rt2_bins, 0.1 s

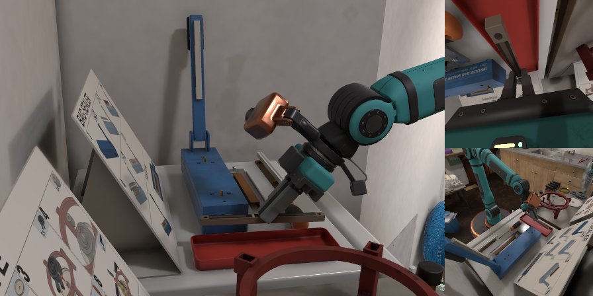R 641 -104 75, 62 -16 -77, 24 97 -1, 12. Camera 975 570 429, -33 -89 -31, -94 34 2

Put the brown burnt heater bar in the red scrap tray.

0 128 128 125 128 127 129 234
